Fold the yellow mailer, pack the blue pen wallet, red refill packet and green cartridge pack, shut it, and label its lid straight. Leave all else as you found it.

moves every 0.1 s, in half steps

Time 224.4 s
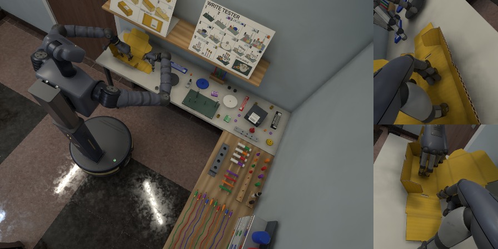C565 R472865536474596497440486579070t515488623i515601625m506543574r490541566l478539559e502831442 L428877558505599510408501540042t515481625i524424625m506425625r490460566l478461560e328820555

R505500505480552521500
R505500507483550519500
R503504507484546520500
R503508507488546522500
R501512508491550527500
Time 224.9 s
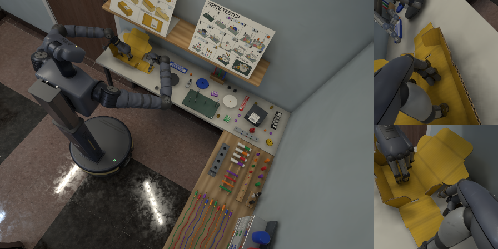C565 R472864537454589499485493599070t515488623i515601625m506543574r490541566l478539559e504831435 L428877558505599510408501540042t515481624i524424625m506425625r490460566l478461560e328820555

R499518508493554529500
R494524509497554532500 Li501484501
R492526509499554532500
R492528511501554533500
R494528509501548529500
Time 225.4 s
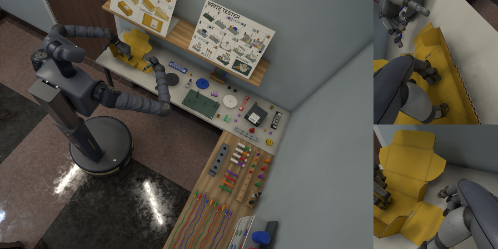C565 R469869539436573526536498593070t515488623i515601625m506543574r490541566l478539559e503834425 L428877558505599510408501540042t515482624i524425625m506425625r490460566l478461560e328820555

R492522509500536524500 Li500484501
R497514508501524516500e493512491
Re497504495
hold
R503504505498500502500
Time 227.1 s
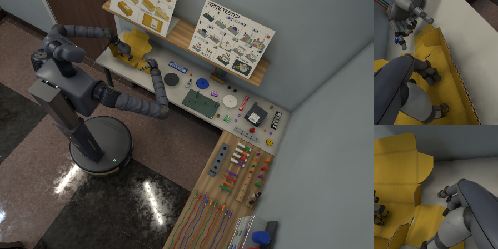C565 R468871540434564539553503585070t515488623i515602625m506543574r490541566l478539559e502837422 L428877558506599509408501540042t515482624i524425625m506425625r490460566l478461560e328820555

Rt499489495i502514494m499513524r499501515l501499504
Rt499483491i504523487m498546540r497523541l499507530 Lt503500501
Rt501481487i505522485m498577529r496564544l494541545
Rt499487489i504515487m499572506r497587519l489579523
Rt500494493m500543492r500565496l492577493
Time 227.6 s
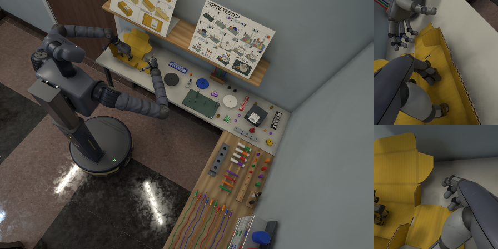C565 R468871540434564539553503585096t515466610i521627610m503615615r486600616l472580606e502837422 L428877558505599510408501540042t515481625i524425626m506425625r490460566l478461560e328820555

Rt500497496l498541482
Ri500501499r501508495l501511490 Lt502500500
R501506504l500504495
R496510513500492498500l499506493
R487514526499482496500l499505494
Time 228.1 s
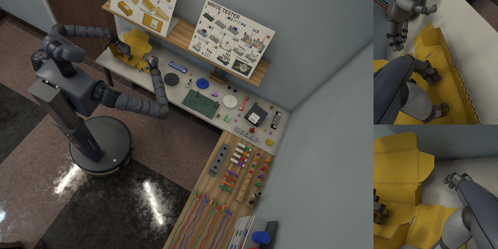C565 R467872541433565537551503586096t515464606i521630607m504630608r487630605l470623586e501837423 L428877558505599510408501540042t515481625i524425626m506425625r490460566l478461560e328820555

R482516533499476494500 Lt503501499
R476518534499476494500
R477514529499486496500
R478510521498494498500
R479508517 Lt500500501
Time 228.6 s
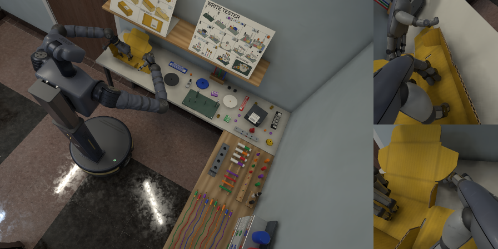C565 R460875547431568526537502593096t515464606i521630607m504630608r487630605l469625583e500839434 L428877558506599509408502540042t517482624i524425626m506425625r490460566l478461560e328820555

R482506513 Lt499500500
R481498503500502500500 Lt499500500i501484500
R481492495500504500500i504500500 Lt498500500
R483492495502512502500
R484496499501518506500i505501500 Li501491501
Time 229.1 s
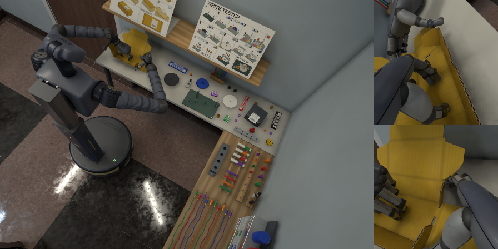C565 R455874547433568530542502591096t515464606i519629607m504630608r487630605l469625583e498841433 L429877558505599509408501539043t517482624i523425625m506425625r490460566l478461560e328820555

R486500502501520508500i505501500 Lt499495500i501500501m500502500r500500499l501500499
R489502504503518509500t500504503i503500500m500496503r500496503l501497504 Lt499489499i500504500m500504499r500500497l501500497
R495502505503510507500i500497502m500499501r500494505l502495506 Lt499486498i500506500m500505499
R501502506505502507500t501509507i499494504m500497501 Lt500487498m500504499r500500497l501500497
R503500507505500507500t501514509i499491505m500497500e505494497 Lt500495499i500502500m500501500r500500497l501500497
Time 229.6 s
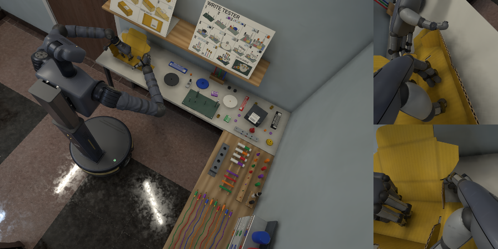C565 R453874548432562540553503585096t514466608i521628608m504628610r487625609l471621588e495846431 L430877557505599510408501540027t516471623i523430624m506430624r490460563l479461557e329820555

R503502505503498505500t501511507i500494504 Lt500503501i501499501m500499501r500500497
R501500504503498505500t501509506i500494504m500497502r500499501l500499501 Lt499512502i501494502m500495502r500499503l500500503
R501502504505498507500t501507504r500498502 Lt499514502i501493502l499499504
R501502504505498507500i501495503m500498502l501498502 Lt499516502i501492502m500497500
R501502506503498507500t500506503i501494504m500497502r500497502 Lt499515502i502491502r500500502l500500502
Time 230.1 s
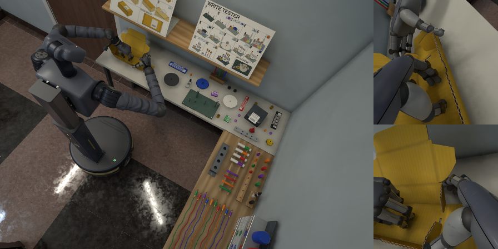C565 R453873548428556541551502586096t515478616i520622612m504624612r487623611l471619590e497845430 L430877558505599510408501539034t515476623i523429624m506425626r490459565l478460558e328820555

R501502506503498507500i501493504 Lt500514502i502491502
R503500507505498507500t500506503i501493504m500497502r500498502l500499501 Lt500514501i502490502
R503500505505498507500t500507503i501493503m500497502r500498502l500498502 Lt500513501i502490502
R503500505503498507500t500509504i501493504m500496503r500497502l500497503 Lt500512501i502489502
R503500505503498505500t500510503i501493504m500496503r500497502l500497503
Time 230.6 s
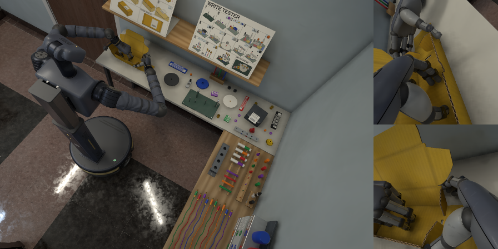C565 R454872548424550542550502587096t514486620i520615616m504619615r488619614l472616593e498843430 L429877558505599510408501539044t514485625i524428625m506425625r490459566l479461560e328820555

R503500505505498505500t500509503i501493504m500496503r500497502l500497503 Lt501506500i501489501
Rt500509502i501493504m500496503r500497503l500497503 Lt501504500i501488501
Rt500508502i501493503m500496502r500496502l500497503 Lt501502500
Rt500509501i501493503m500496502r500496502l500497502 Lt501501500
Rt500509502i501493503m500496502r500496502l500497502 Lt501499500i502488502
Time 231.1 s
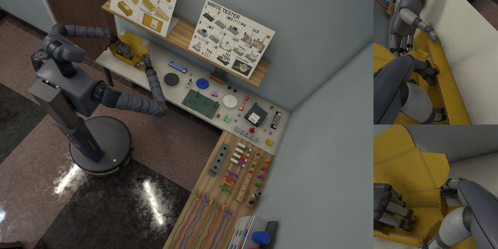C565 R454871548423547543549501587096t514494623i521609620m504612619r488614617l472611598e498843429 L429877558505599510408501539047t514488625i523426625m506425625r490459566l479461560e328820555

Rt500509501i500493503m500496502r500497502l500497502 Lt501498500
Rt501510501i500494502m500496502r500497502l500497502 Lt502497501i502488502
Rt501511501i500494502m500496502r500497502l500497502 Lt502496501
Rt501512502i500494503r500497502 Lt502495500
Ri500494502m500498501l500498502
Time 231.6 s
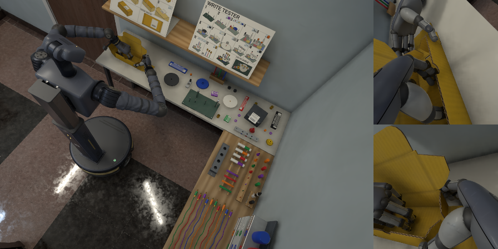C565 R453871548423547543549501587095t513496623i521605622m504607622r488609620l472606601e498843429 L429877558505599510408501539046t515486625i524425626m506425625r490459566l479461560e328820555

R503504507t501513502i500493502m500498501r500498501 Lt501494499i501488501
Rt502518503i500490504m500494503r500494500l501495503
Rt502519504m500494503r500494500 Lt501495500
Rt502522504i500489504m500493502r500493500l500495503 Lt501496500i502488501
Rm500494501
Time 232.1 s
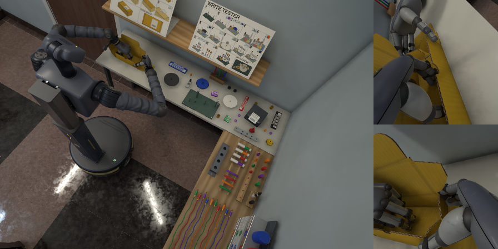C565 R454871548423547543549501587089t513497625i521601626m504601626r488601621l472601604e498842429 L429877558506599510408501539042t515482625i523425626m506425625r490459566l479461560e328820555

Ri499491502 L498522500499500504500
Rm500496501 L498500500498500500500
Ri499492502 L498466500497500491500
Rt502522503i499493502 L498426502497498483500t500501500i501498500
L496402501502498476500t499502500i499508499e457474503
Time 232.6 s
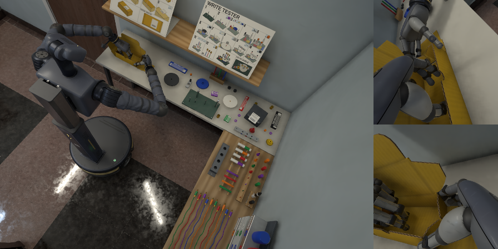C565 R454871549423547543549501587089t515497626i521602626m504601626r488599621l472599605e498843429 L428869558512599507408508539045t516479624i525414627m506425625r490459566l479461560e323818555

Rm500494501 L496404501509498471500i498510499e453470502
Rm500492501r500499500l500499500 L484422511515498474500t499495500i499499499m500504500
L465446529516496476500t500496500i499504499
L445474548515496482500t500496500i500512500m500504500
L431498559512496488500t500496500i500512500m500504500
